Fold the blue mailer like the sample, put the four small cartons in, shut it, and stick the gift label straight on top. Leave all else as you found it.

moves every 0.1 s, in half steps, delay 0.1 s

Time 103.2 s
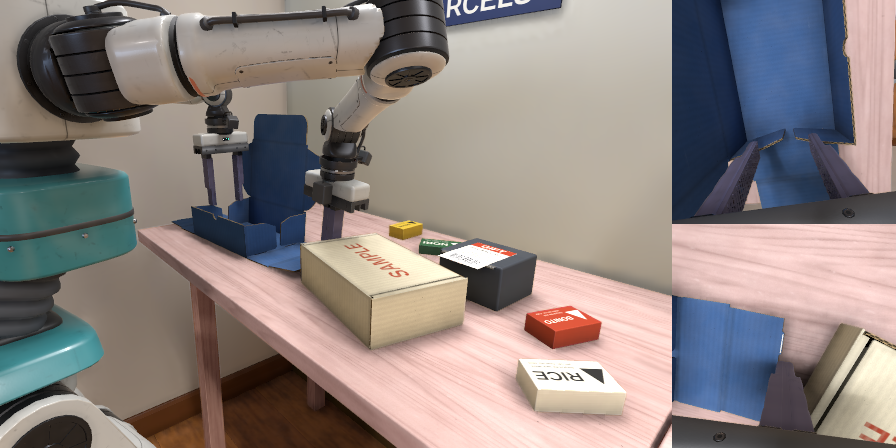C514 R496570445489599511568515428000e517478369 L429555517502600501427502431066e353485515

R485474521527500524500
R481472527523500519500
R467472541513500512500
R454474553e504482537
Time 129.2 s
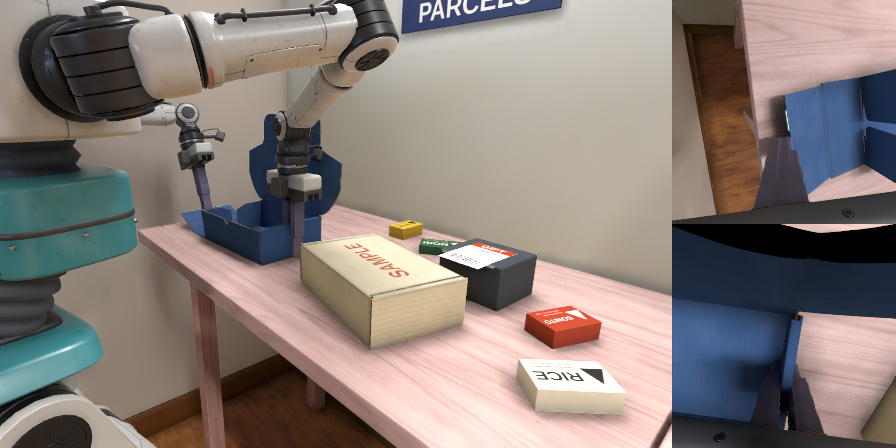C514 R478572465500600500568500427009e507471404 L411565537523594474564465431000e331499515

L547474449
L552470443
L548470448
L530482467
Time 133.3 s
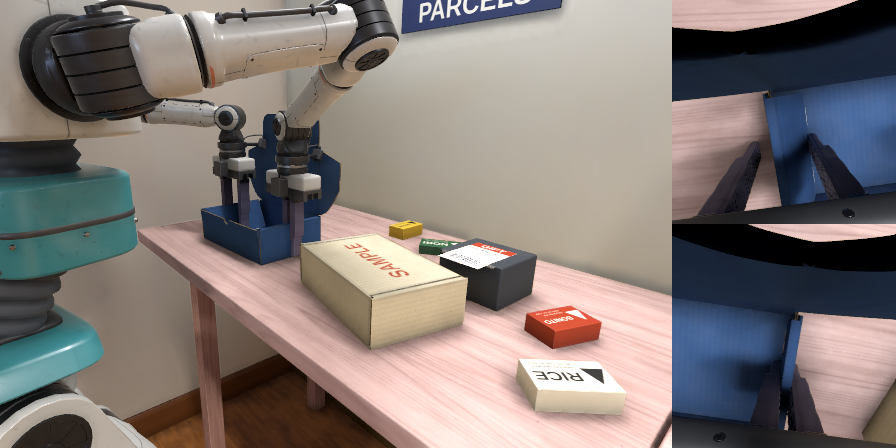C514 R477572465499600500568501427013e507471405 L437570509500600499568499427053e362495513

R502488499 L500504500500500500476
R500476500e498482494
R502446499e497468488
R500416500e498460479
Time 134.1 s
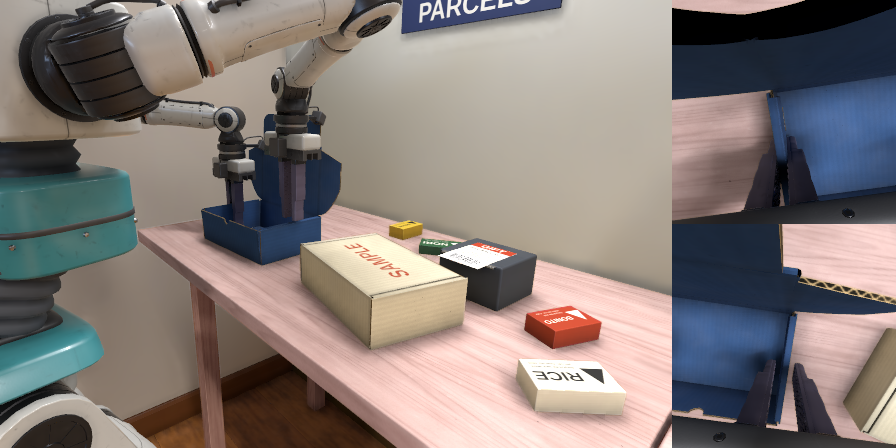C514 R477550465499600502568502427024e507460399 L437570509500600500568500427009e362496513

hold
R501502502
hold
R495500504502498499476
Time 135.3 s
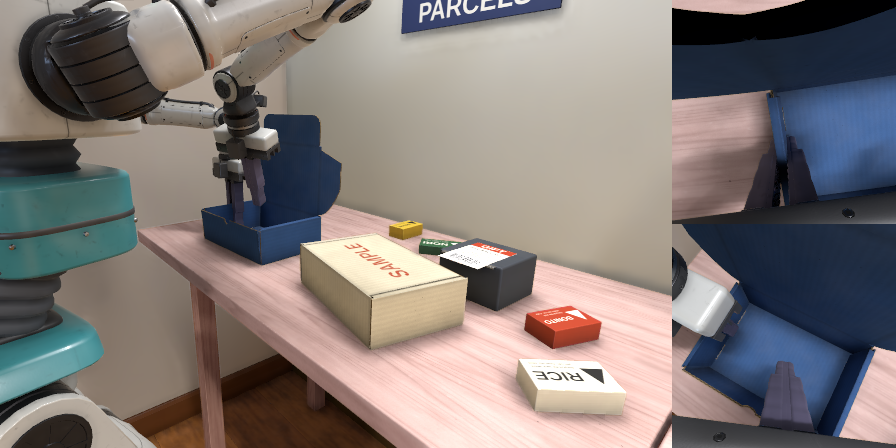C514 R455547482508592539591510459000e499455408 L437570509500600500568500427009e362496513

R430496551535468486500
R428494552535466486500
R428494552535466486500
R431498549533468487500e477540544
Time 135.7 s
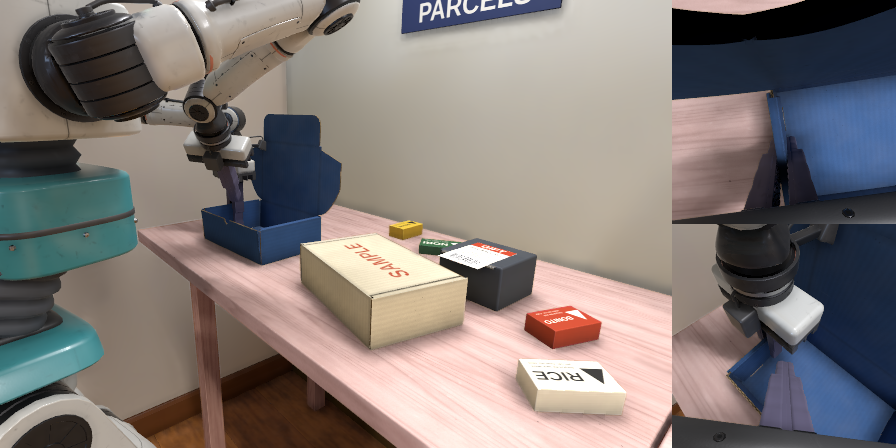C514 R439547494504578563599507485000e494458418 L437570509500600500568500427009e362496513

R449514535525478492500e482540535
R471530520516488496500
R488534509507494497500 L501506497
R496530501 L501510497
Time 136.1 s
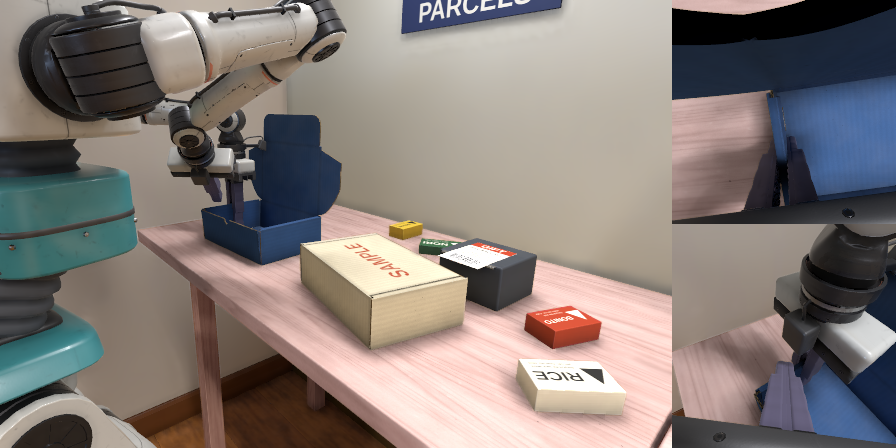C514 R428550501497564576600501503000e490467426 L437570509500600500568500427009e362496513

R502530499 L501514497
R505540496 L501516497
R508540493 L499516498
R511538489
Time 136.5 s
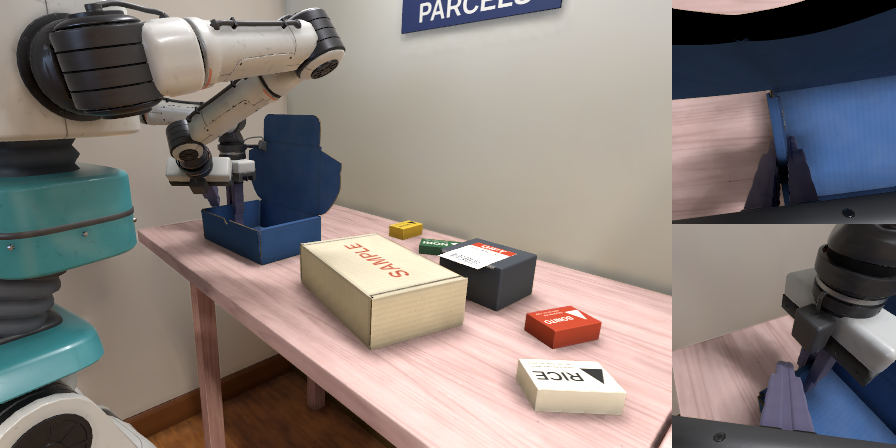C514 R426552503495560580600501505000e490473427 L437571509500600501568501427009e363496512

hold
hold
R511500489e498470494 L499510498498502501521
R515462488e500438483 L499506498
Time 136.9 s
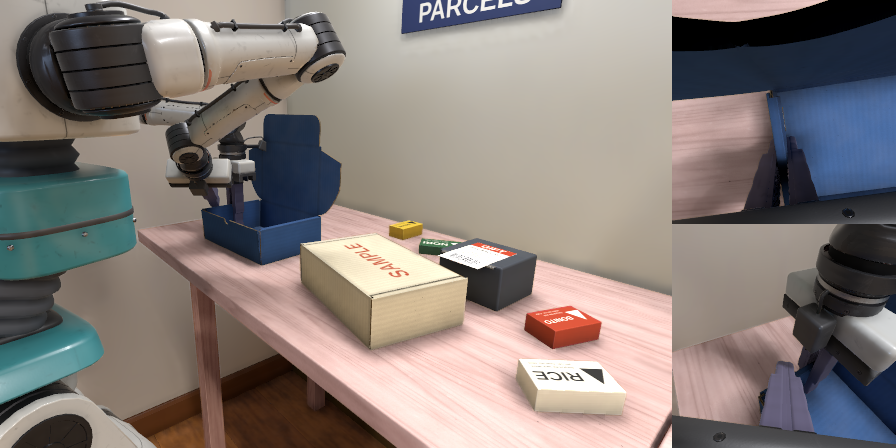C514 R426552503495559580600501506000e490474427 L437571509500600501568501427009e363496512

R524424480e512418461 L500506500499500498500
R526408473e519418445 L502500499499500498500
R515442479e512446461
R506482493
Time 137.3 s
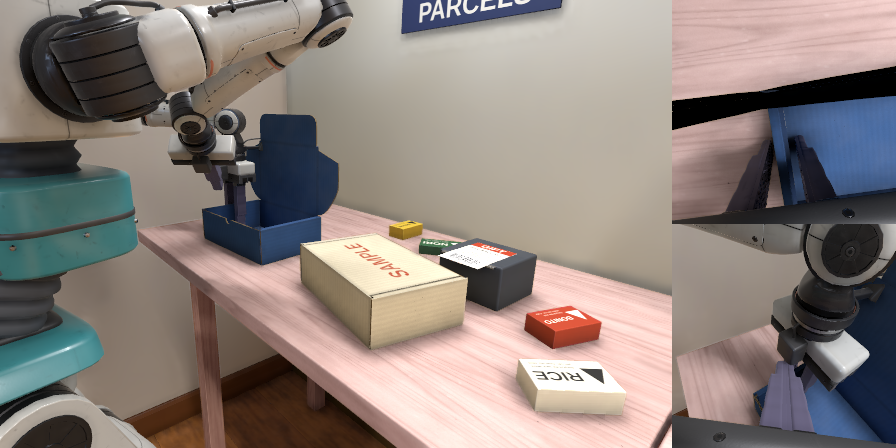C514 R430539498496563577600501504000e493459419 L437571509500600500568500427030e362496513

hold
hold
hold
hold
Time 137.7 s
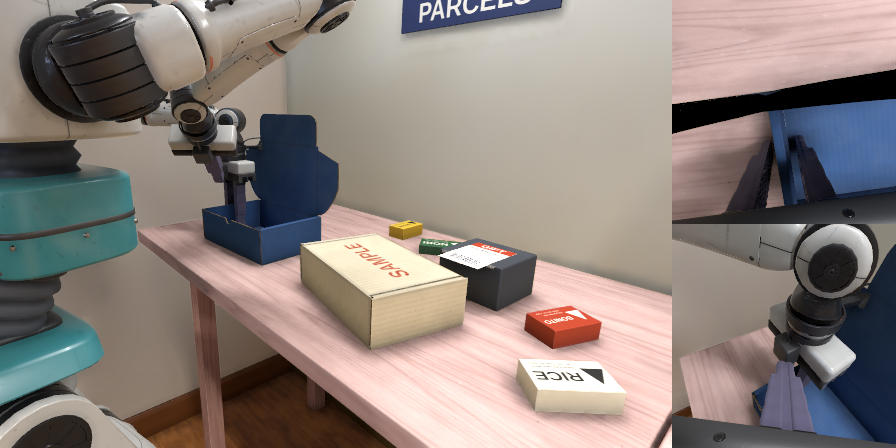C514 R431536498496564577600501504000e493456418 L437571509500600500568500427030e362496513

R500500500 L500502500
R499500498
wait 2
R500500500
hold
R515502488494506502540 L500476500
R540504465483514507540 L500432500
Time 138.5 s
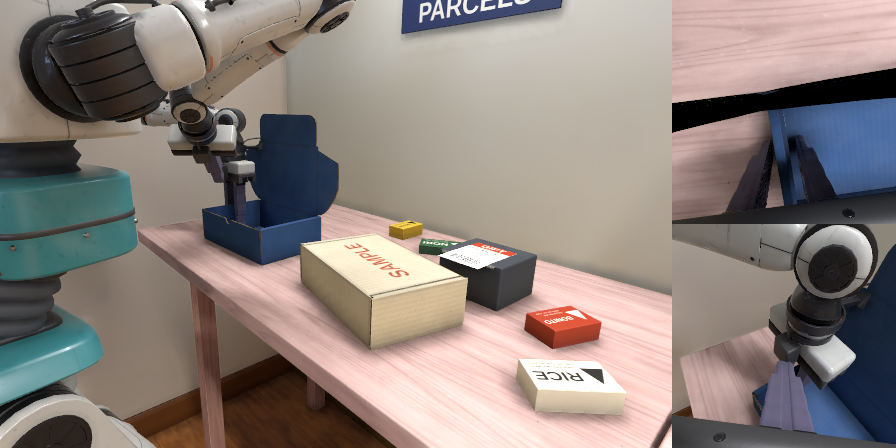C514 R431536497496564577600501504000e493456418 L437571509500600500568500427030e362496513

R559506449478522509540e524472452 L498400501
R564506444476524510540e522472448 L494396502
R566506444476524510540e524474441 L475412523
R575502444480522508535e528480431 L446436558
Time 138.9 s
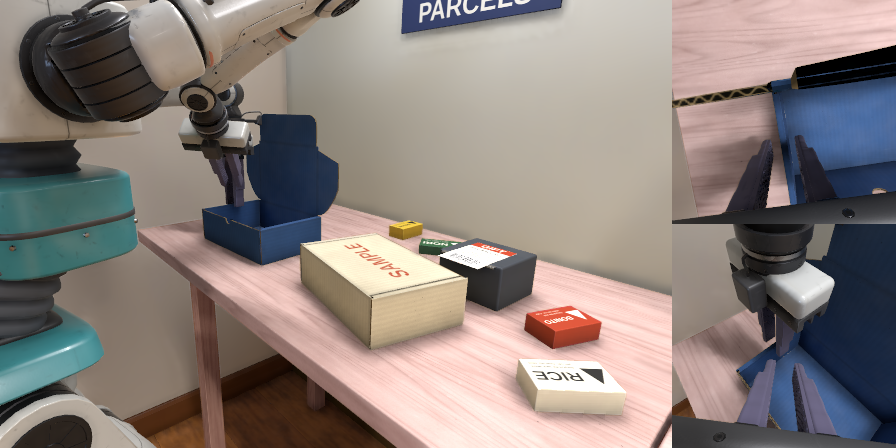C514 R442537488502574567599506489034e498452408 L436553509500600500568500427030e361488513

R588496446483520507500e533486416 L431452586
R602490447489518504500e537496399 L434456599
R609486444492516501500e539514388 L452468579
R610486441494514500500e541542380 L478486537501498502500
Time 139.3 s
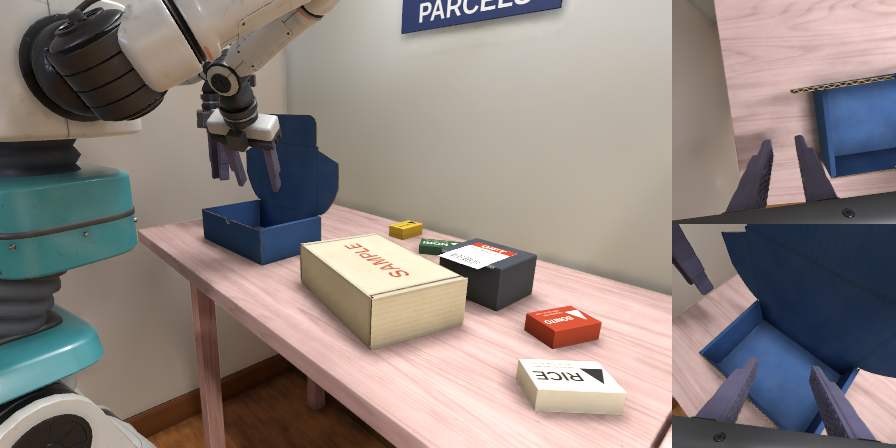C514 R462536475507582557596510473069e505449389 L423540526501600500568499427030e349482516

R609488437494514500500e538566379
R608488431494516500500
R602488425494514500500e507564381 L500502500
R594486417493514498500e495570386
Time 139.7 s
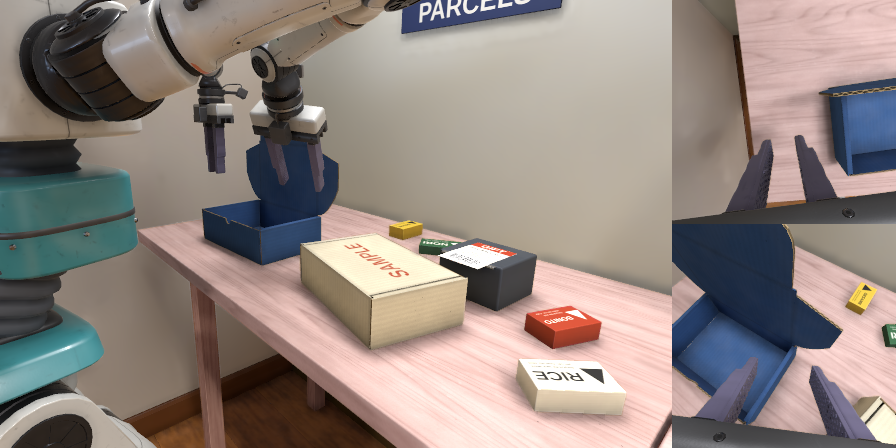C514 R486533461512585552592510463069e513461362 L421538531500600500568500427030e348481516

R589486411493516498500
R583486407491516499500
R575492429491516499500
R565502474494516500500
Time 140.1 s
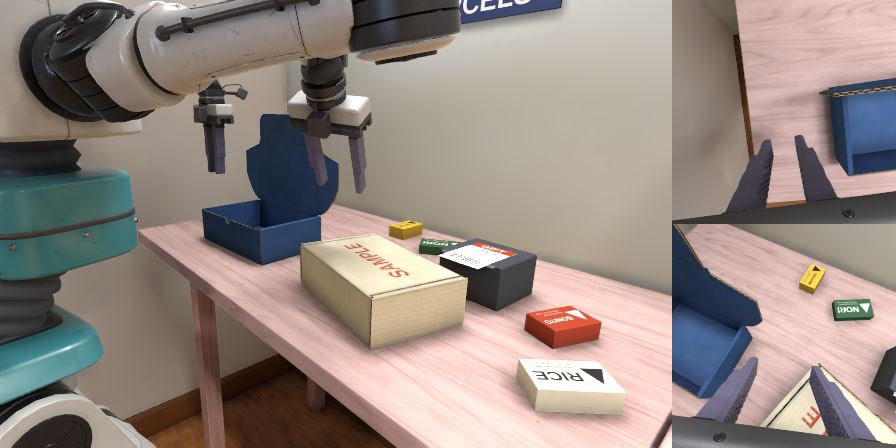C514 R505530442516587546588509453069e509477337 L420538531500600500568500427030e348481516

R558512522492516501500
R553520558491514499500
R550524581493516498500e525436600
R549526597494516500500e519440619
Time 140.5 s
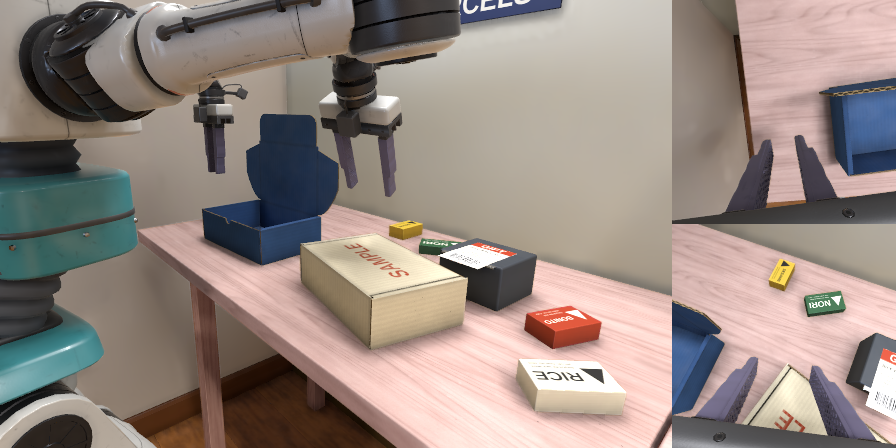C514 R518533444520590540582507443069e511474343 L420538531500600500568500427030e348481516

R548526606496514500500e512456629
R546530611496514500500e504474634
R544530612496516500500e494490636
R545528613496516500500e484504633
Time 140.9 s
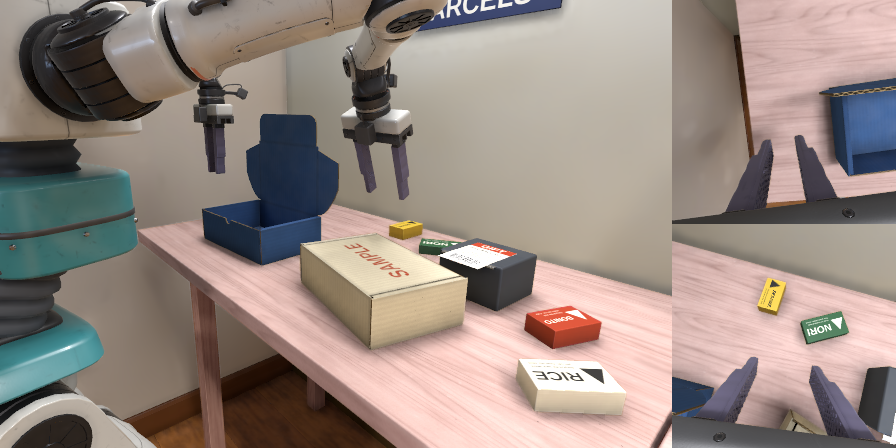C514 R528539466523592532575505434069e514464371 L420538531500600500568500427030e348481516

R544528610496514500500e474516631
R541530604497512499500e467530623
R535538589497510499500e463544612
R524556566499508498500e468552582
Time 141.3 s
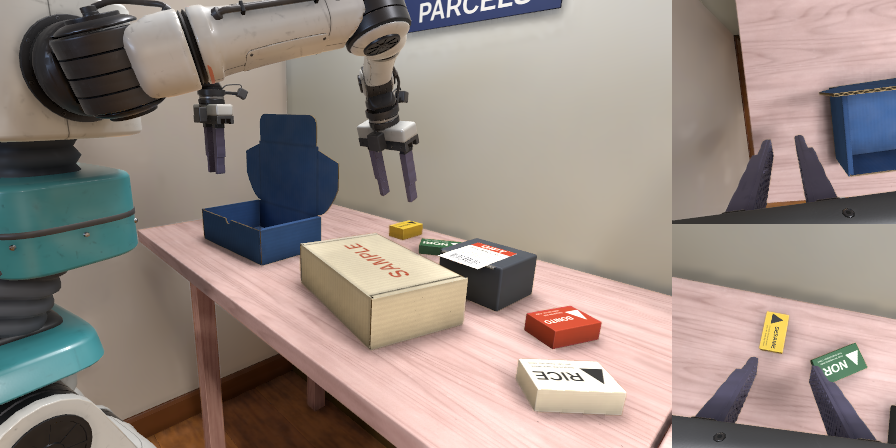C514 R538545490525593525567502426069e509468400 L420538531500600500568500427030e348481516

R514560540499506498500e475546555
R507536519
R502508506502500499500
hold
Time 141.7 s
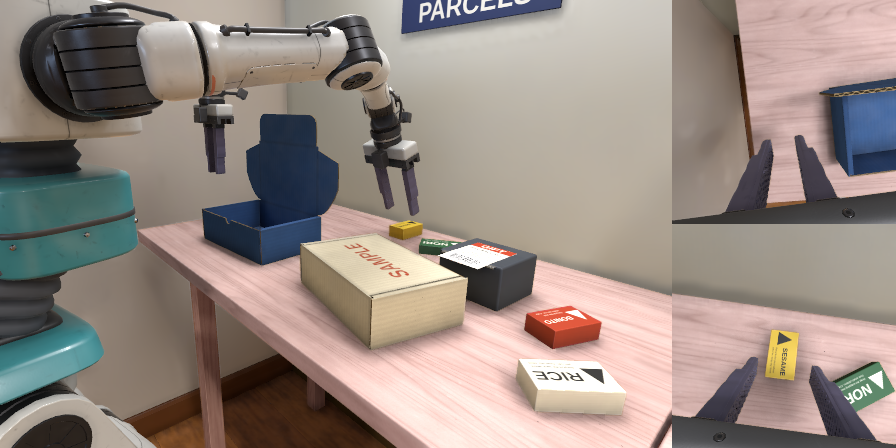C514 R541556500527594523564501423069e503477414 L421538531500600500568500427030e348481516

R500500500
R504510505500502500500
R509530512499506498500
R511546517501508497500
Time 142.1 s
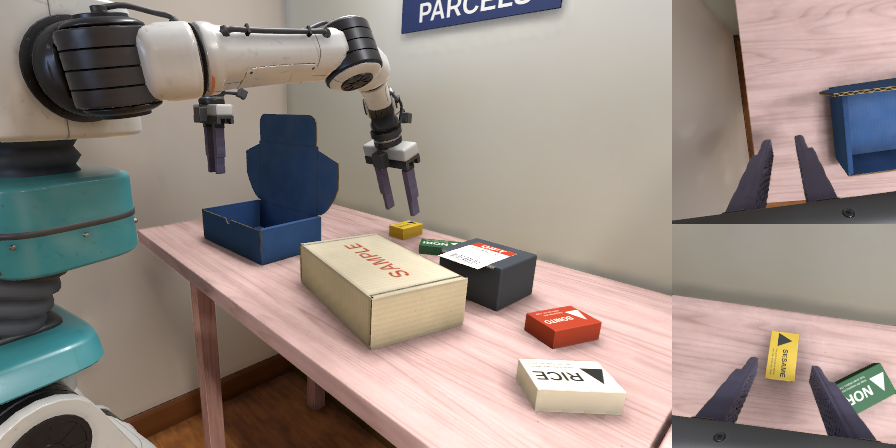C514 R542557500527594523563501423069e503478414 L420538531500600500568500427030e348481516

R513548516501506497500
R514544514
R513540512
R510534509
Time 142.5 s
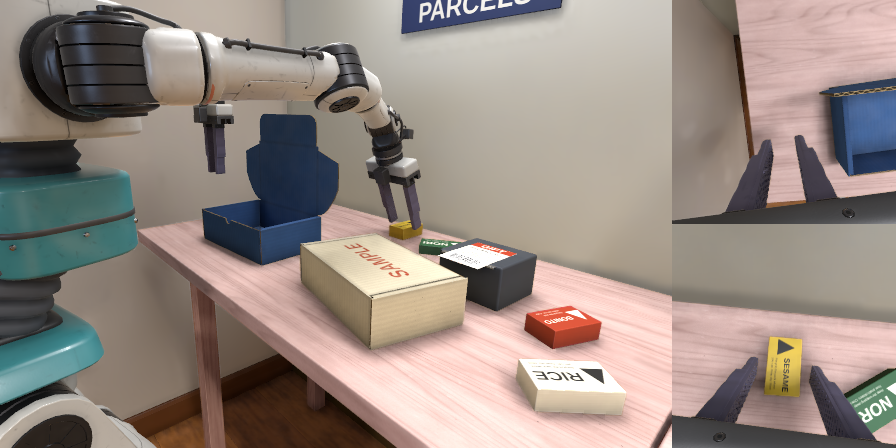C514 R544567503529593522560500420069e499486420 L420538531500600500568500427030e348481516

R506518504
hold
hold
hold
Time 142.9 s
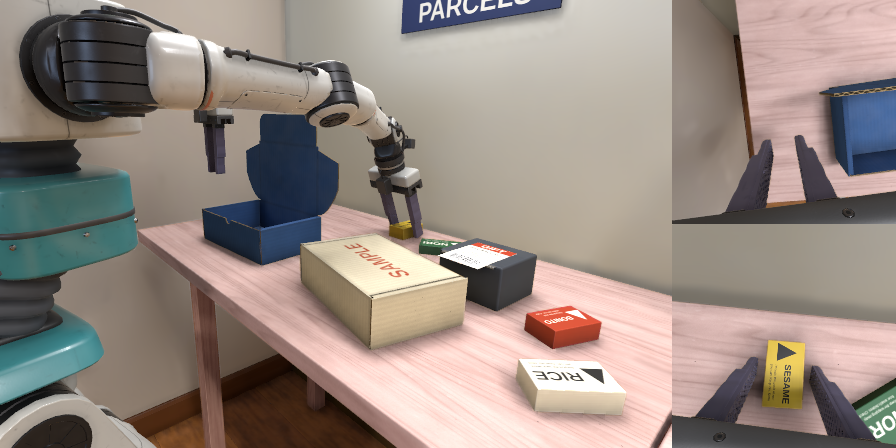C514 R546571504529593522560500420069e496491423 L420538531500600500568500427030e348481516

hold
hold
R500498500
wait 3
R500500500500500500497
R500500500500500500496
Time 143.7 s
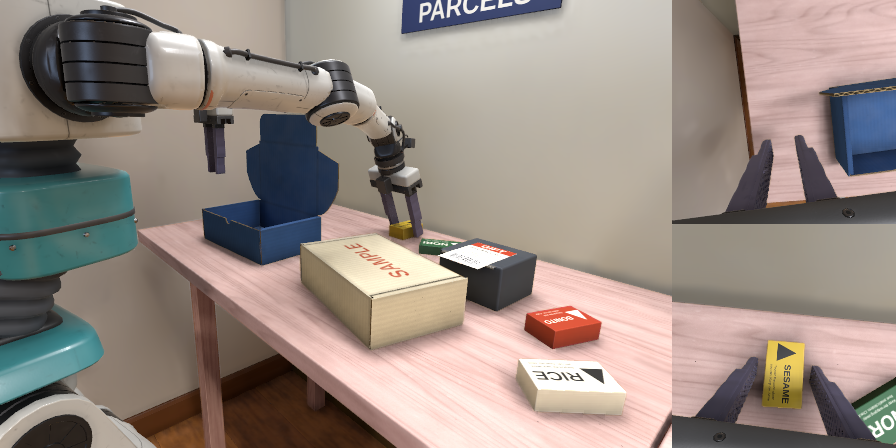C514 R546571504529593522560500420069e496490423 L420538531500600500568500427030e348481516

hold
R500500500500500500497
hold
R500500500500500500497
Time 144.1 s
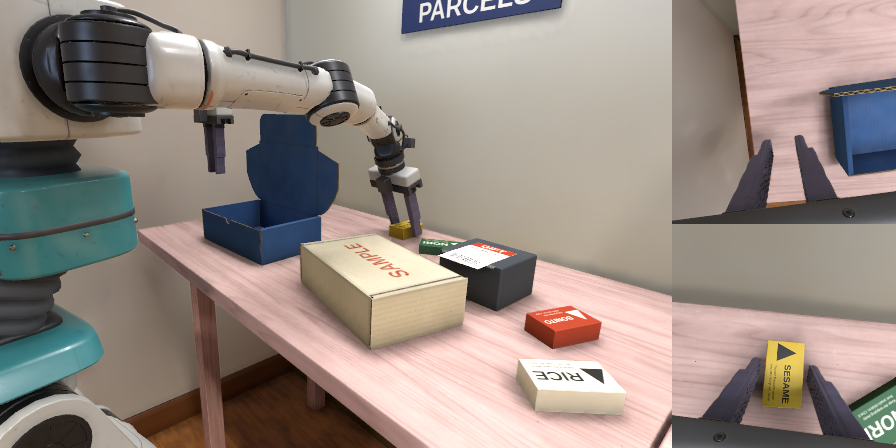C514 R546571504529593522560500420062e496490423 L420538531500600500568500427030e348481516

hold
R500500500500500500497
hold
R500500500500500500497
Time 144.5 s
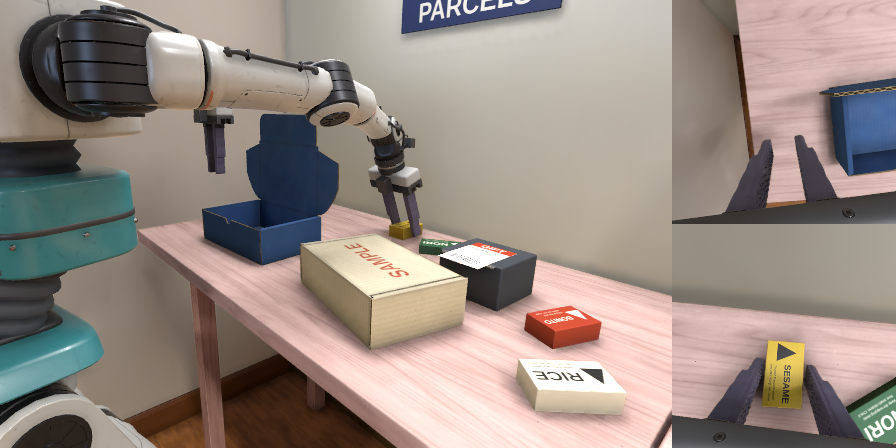C514 R546571504529593522560500420056e496490423 L420538531500600500568500427030e348481516

hold
R500500500500500500497
hold
R500500500500500500497
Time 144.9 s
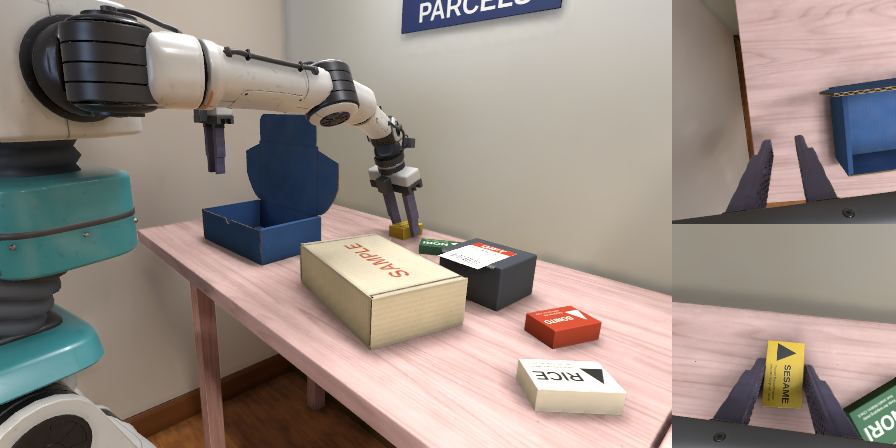C514 R546571504529593522560500420050e496490423 L420538531500600500568500427030e348481516

hold
R500500500500500500497
hold
hold
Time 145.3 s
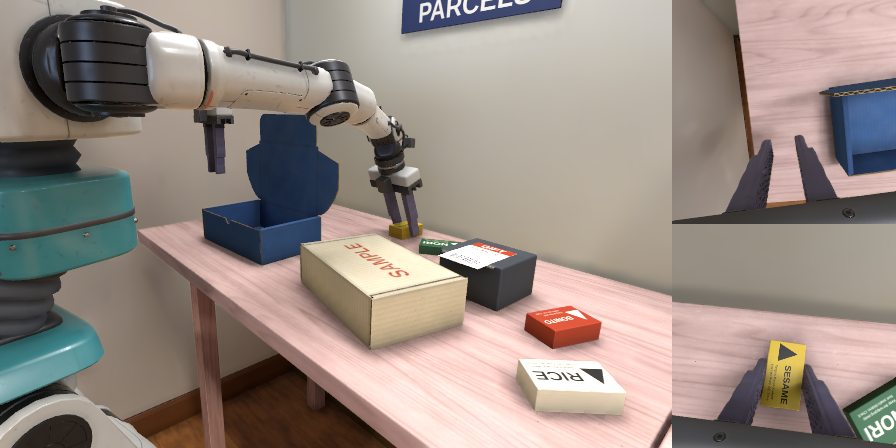C514 R546571504529593522560500420045e496490423 L420538531500600500568500427030e348481516

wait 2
R500456500
R499412498
R496396491e519428477
R490408480
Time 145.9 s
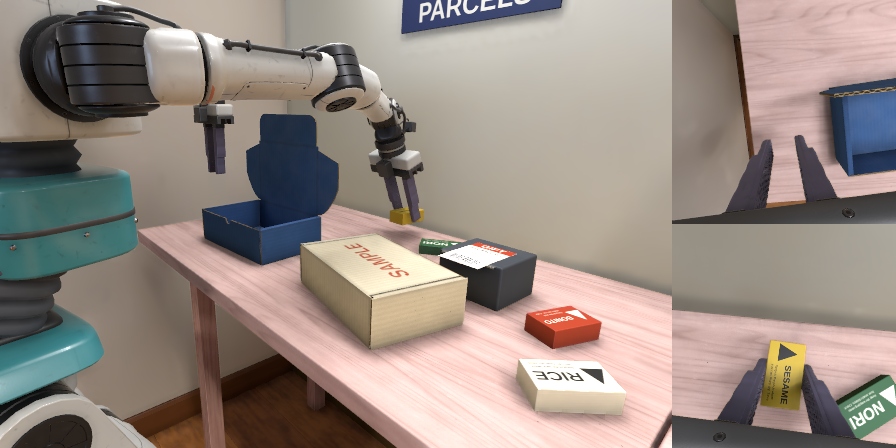C514 R546559504529593522560501420045e498485421 L420538531500600500568500427030e348481516

R481428458
R472448434
R462464410498498501500
R453474394e537450386
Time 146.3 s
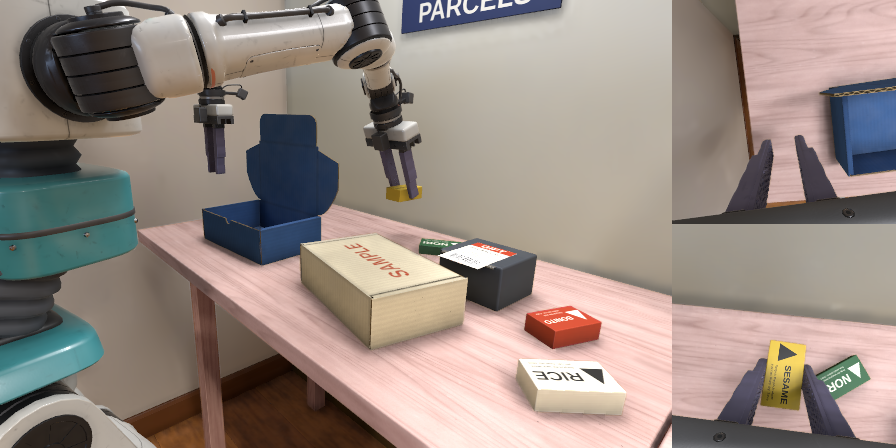C514 R542545495529593522560500420045e505470408 L420538531500600500568500427030e348481516

R450478386499498503500e528458381
R450480384499498503500e522478382
R448480385499498503500e520506382
R449480387498498501500
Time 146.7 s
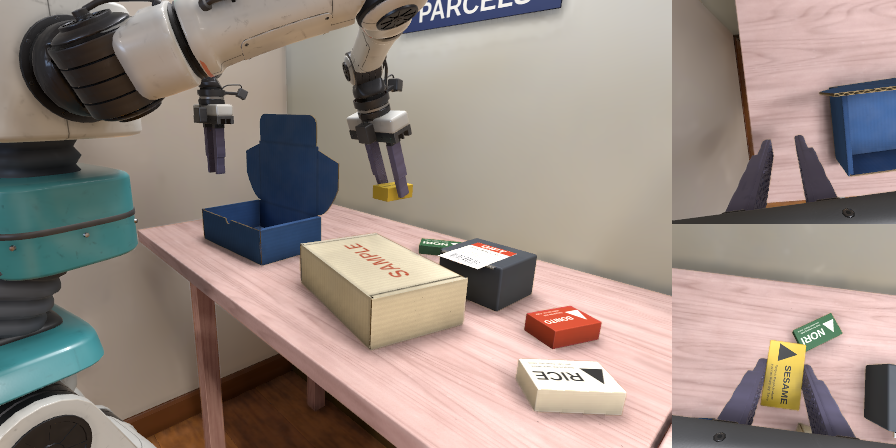C514 R530539468529593523562501421045e512461382 L420538531500600500568500427030e348481516

R451480393498498501500
R448482402498498501500
R444488423498498501500
R441492448498498501500
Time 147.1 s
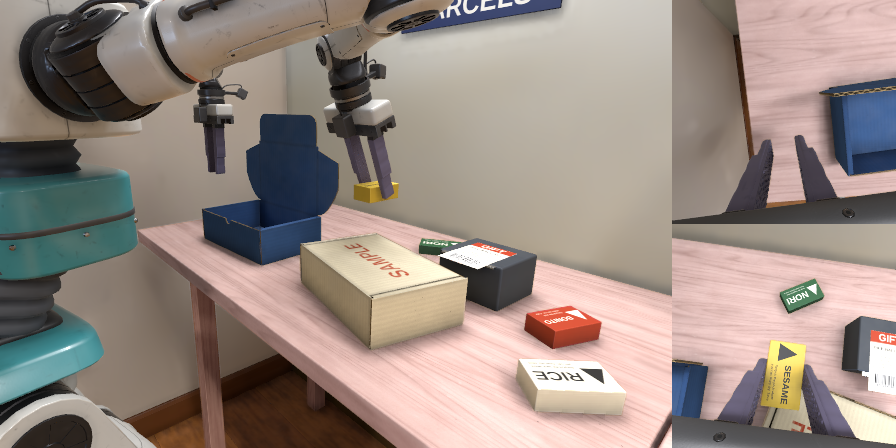C514 R518534445529593524563501422045e514466358 L420538531500600500568500427030e348481516

R435498476496498501500
R429502500496498501500e500476528
R425508528498498501500e500462560
R421512551501498502500e497458589
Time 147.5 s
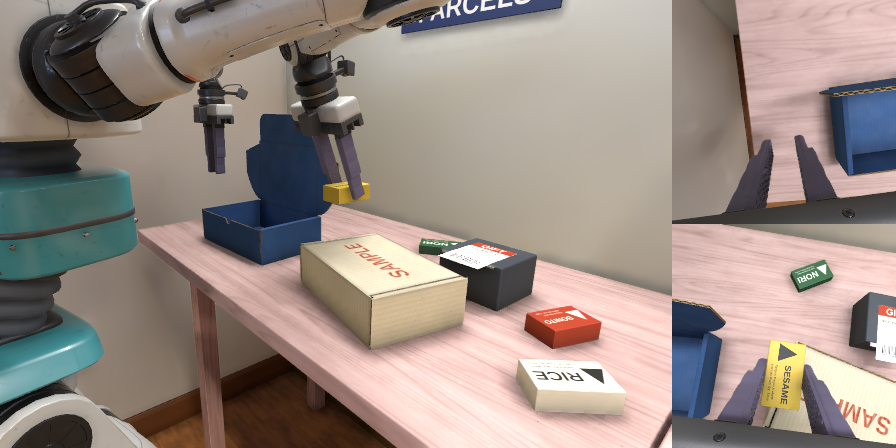C514 R504534442528593524564500423045e513465355 L420538531500600500568500427030e348481516

R419518571499496503500e491458618
R416518585e480464635
R413520589e469476637
R413520589500498500500e459486630
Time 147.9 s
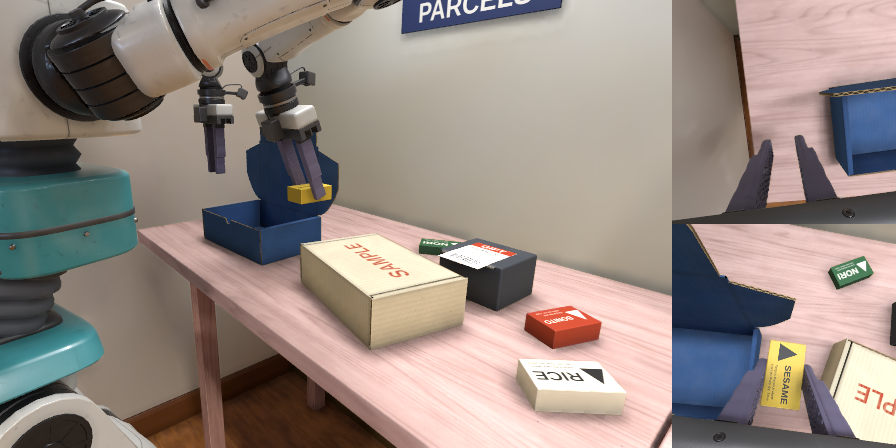C514 R485538458528593523566499424045e511456380 L420538531500600500568500427030e348481516

R413518590503496501500e449494621
R414518592503496501500
R414518592
R415520590501496502500
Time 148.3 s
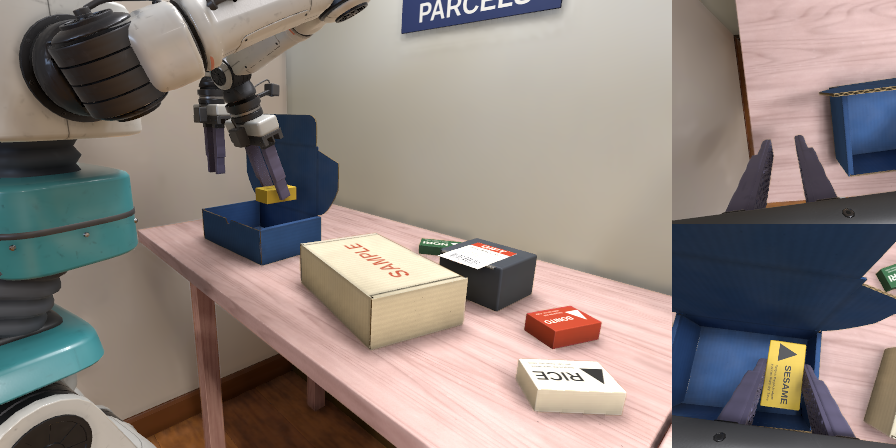C514 R466543478527593524567499426045e499454408 L420538531500600500568500427030e348481516

R423526582503496501500e432522583
R437534570e437524568
R462552545e459536549
R488572520e483540528
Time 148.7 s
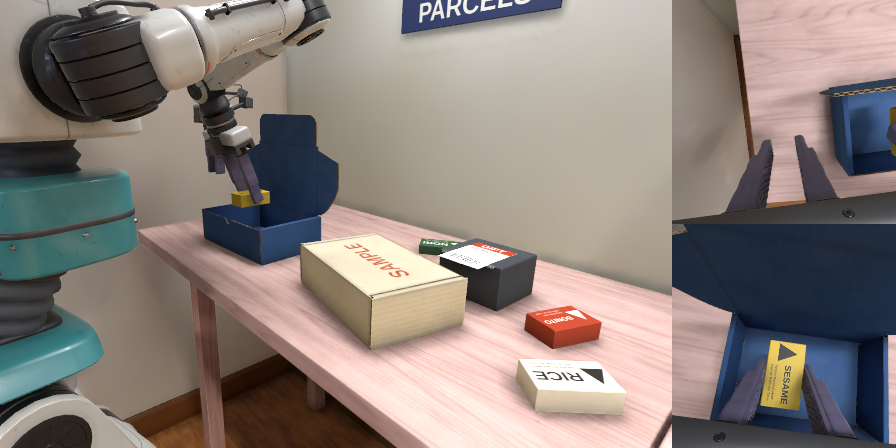C514 R450550494527593524568500427045e484460428 L420538531500600500568500427030e348481516

R502582506
R503582501
R502564499
R500538500
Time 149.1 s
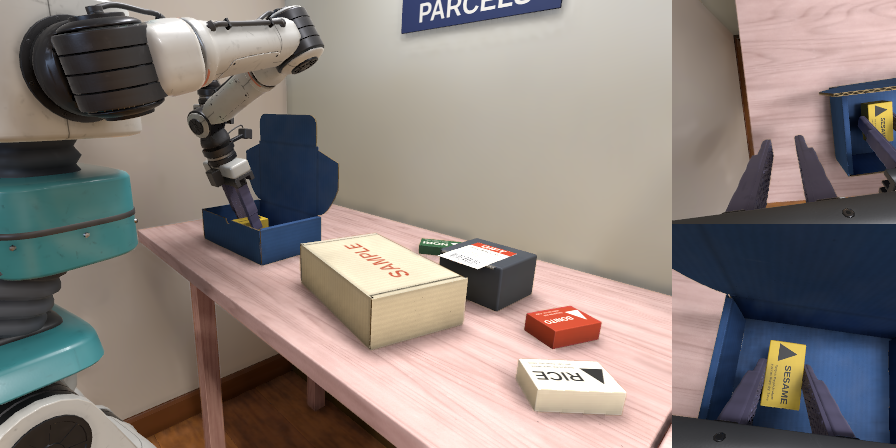C514 R449567495526593525568500427045e481470433 L420538531500600500568500427030e348481516

R500518500
R500506500
hold
hold
R500500500500500500500
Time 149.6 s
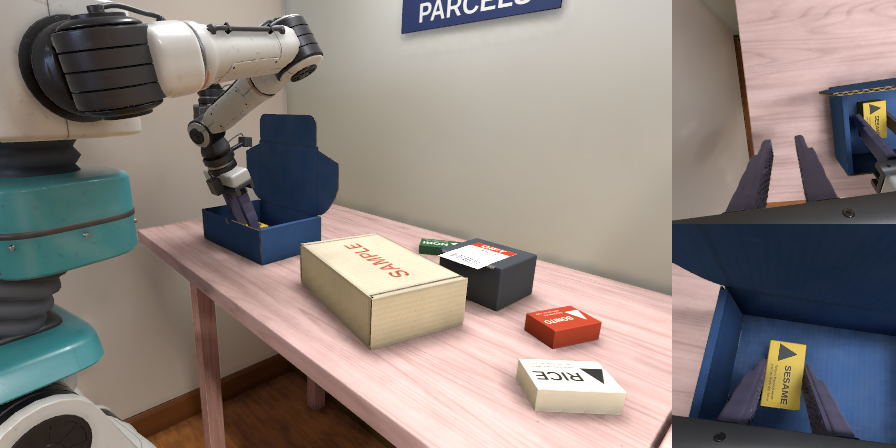C514 R449570496527593525568500427045e481473434 L420538531500600500568500427030e348481516

hold
hold
hold
R500500500500500500513
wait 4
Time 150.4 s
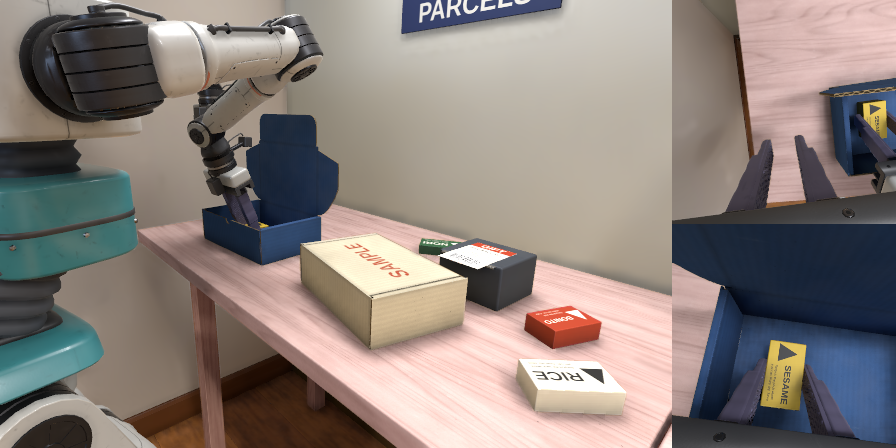C514 R449570496527593525568500427052e481473434 L420538531500600500568500427030e348481516

hold
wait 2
R500460500498498501520
R502418499
R506402498500502500500e510444477
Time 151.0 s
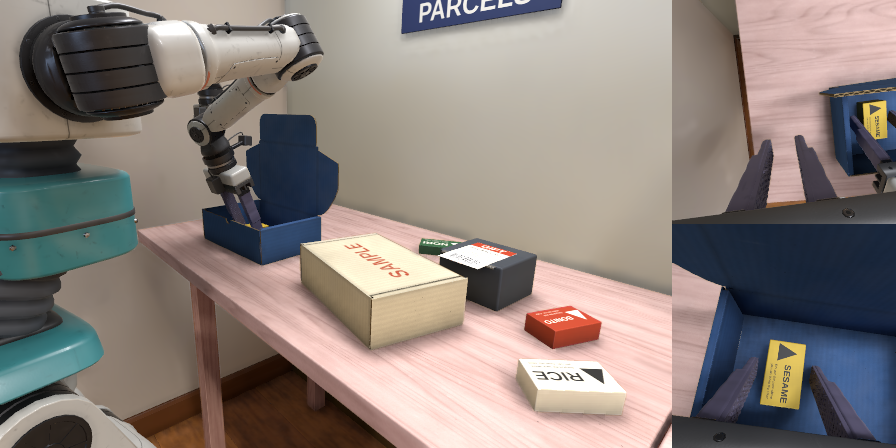C514 R449567496526593525568500427079e481471433 L420538531500600500568500427030e348481516

R513410489500506500500e512444471
R539436458500512500500e532456457
R571460429500522500500e555466437
R586472414498526501500e561474426
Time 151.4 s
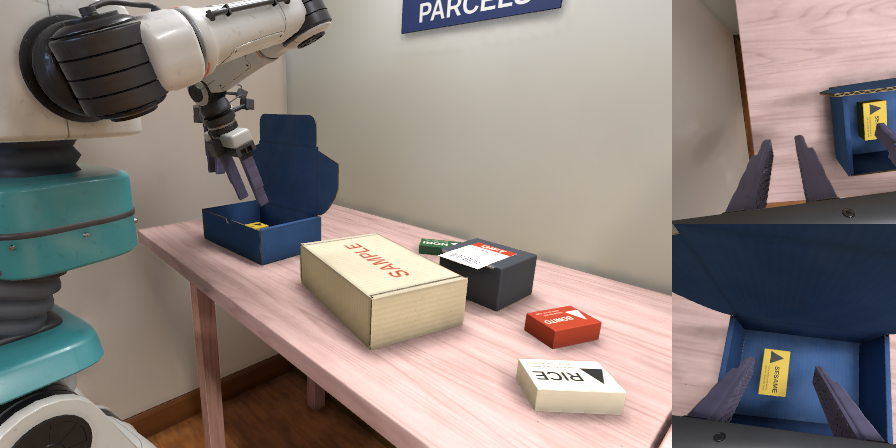C514 R453548492528593524565501424078e486460426 L420538531500600500568500427030e348481516

R586476412498528501500e559478421
R586478412497528499500e555484416
R587476411497528499500e550486409
R587476411497528499500e545490402
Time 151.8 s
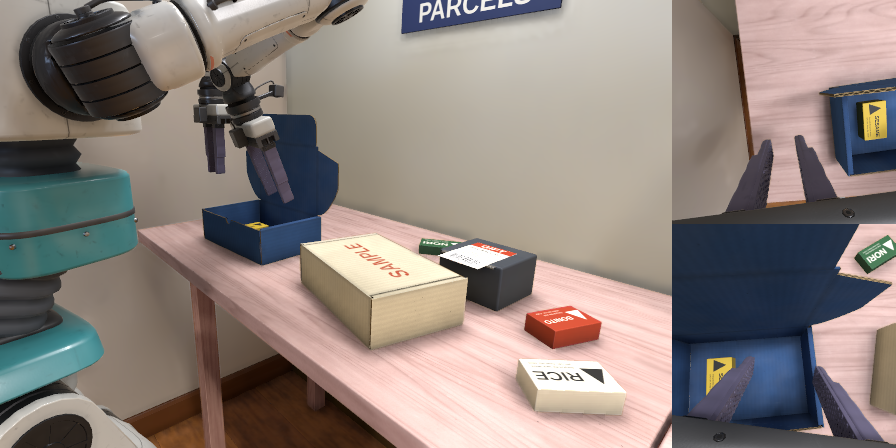C514 R472542473531593518549501413078e499455408 L420538531500600500568500427030e348481516

R587478416498528501500e539498403
R590484428497528499500e532506412
R590488445499528498500e522510427
R591494464497528499500e517514446
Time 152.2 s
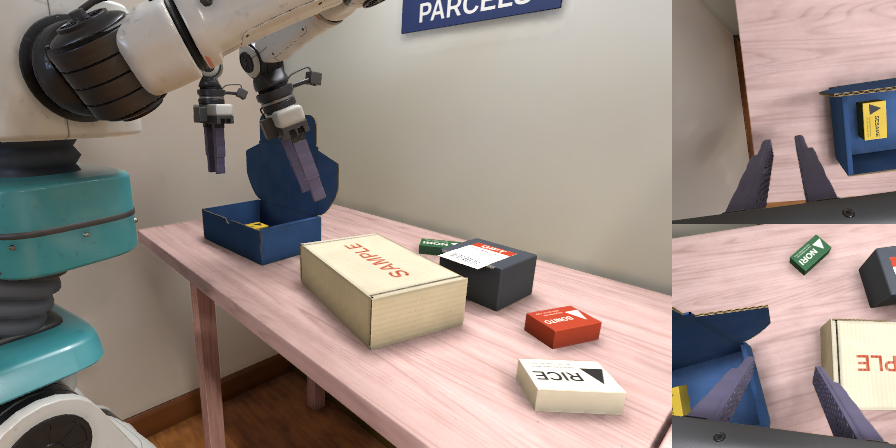C514 R491537455534593511530501404078e508454387 L420538531500600500568500427030e348481516

R594500482497528499500e511514468
R596508503499528498500
R596514520499526498500
R597518539500526500500
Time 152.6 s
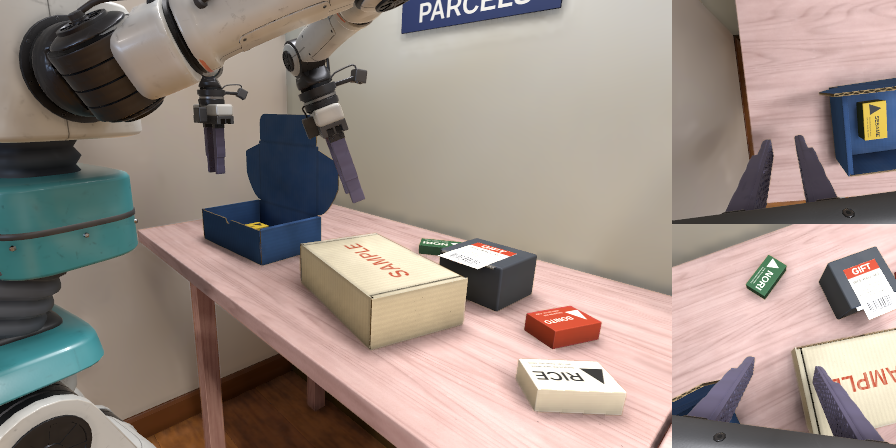C514 R512537450535593503509500400078e511458379 L420538531500600500568500427030e348481516

R597524554500526500500
R598528562499526498500e489520575
R597528565501526497500e483524586
R588526558501524497500
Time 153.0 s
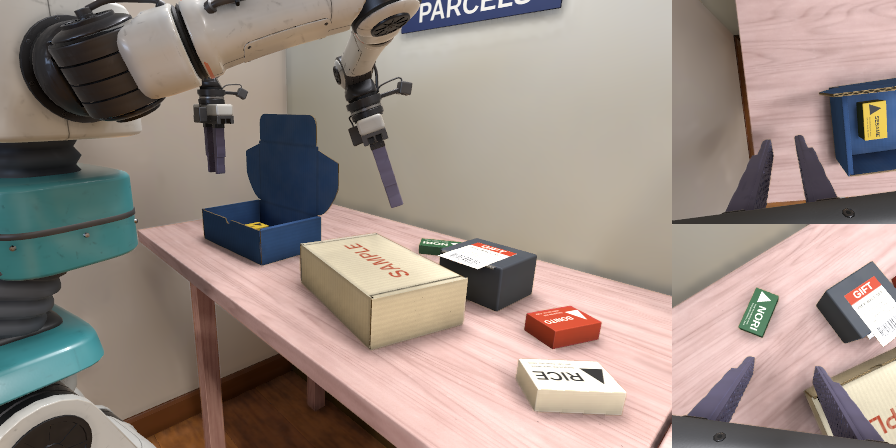C514 R534542460534594494488499401078e511462391 L421538531500600500568500427030e348481516

R578526551501520497500
R565536545501516497500
R546556535501512497500
R529558523501506497500
